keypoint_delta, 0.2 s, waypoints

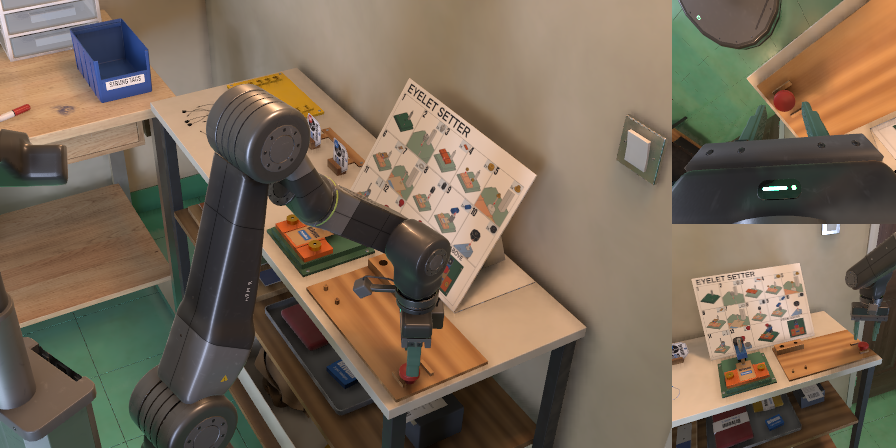R 131 1071 1081, 0 100 0, 2 0 100, 50. Base. Camera 1136, 0 59 81, 100 0 0

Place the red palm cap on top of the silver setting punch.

R499501500 B500500500
